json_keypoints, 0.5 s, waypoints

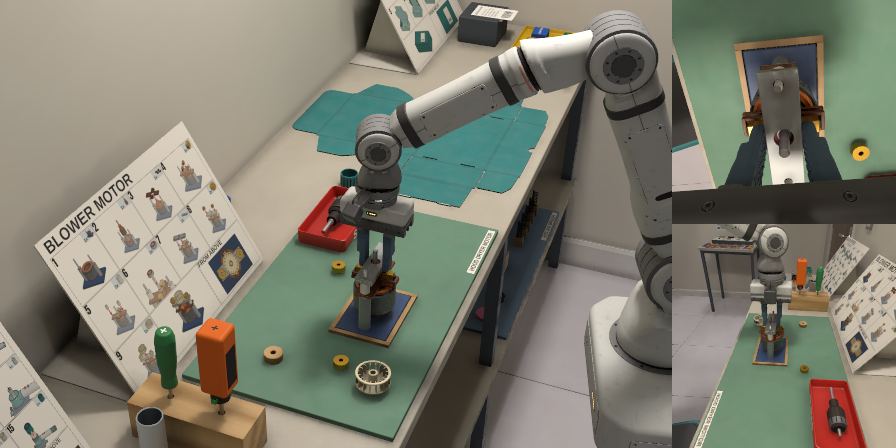R 548 39 125, 0 0 -100, 97 -25 0, 30. Camera 421 1345 1067, 12 -82 -55, -99 -14 0
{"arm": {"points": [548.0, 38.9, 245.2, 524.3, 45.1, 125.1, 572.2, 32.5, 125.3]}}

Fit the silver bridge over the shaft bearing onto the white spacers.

{"arm": {"points": [548.2, 39.0, 243.0, 516.7, 47.2, 122.9, 579.9, 30.5, 123.0]}}
